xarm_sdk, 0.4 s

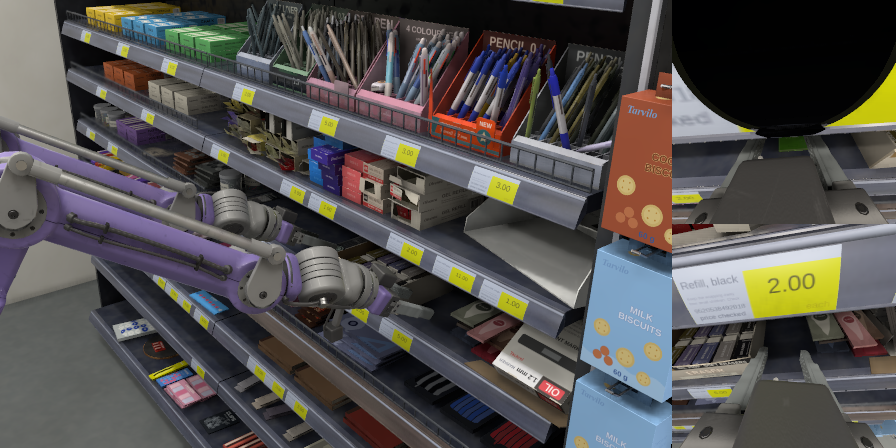R 671 -302 922, 86 5 -50, -6 -98 -20, 47. L 712 27 900, 87 2 -49, 2 -100 0, 53. Camera -53 -1053 1515, 55 74 -40, 80 -60 0
right.set_servo_cartesian([670.8, -302.4, 921.6, -158.3, -57.4, -22.0])
right.set_gripper_position(499)
left.set_servo_cartesian([712.4, 26.9, 900.5, 179.9, -60.5, 1.3])
left.set_gripper_position(563)

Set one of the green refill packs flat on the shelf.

right.set_servo_cartesian([673.7, -300.6, 923.8, -134.3, -48.5, -46.1])
left.set_servo_cartesian([711.8, 15.7, 888.0, 180.3, -60.1, 1.3])
left.set_gripper_position(425)
